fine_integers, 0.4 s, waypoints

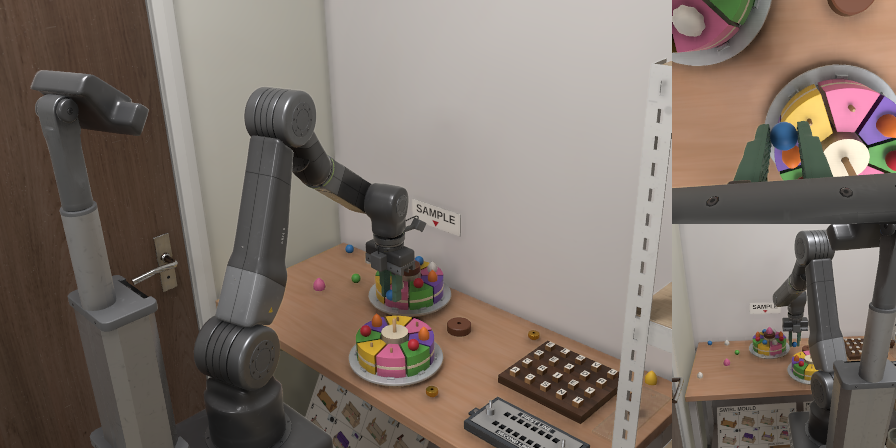R 512 60 120, 0 0 -100, 0 -100 0, 24. Base. Camera -555 -1050 999, 58 70 -41, 75 -66 -7
51231,6003,11960,-31375,-44,-19,2367,0,0,0

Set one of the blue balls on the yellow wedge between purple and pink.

50179,3140,11825,-31472,-48,16,0,42,-1,-3
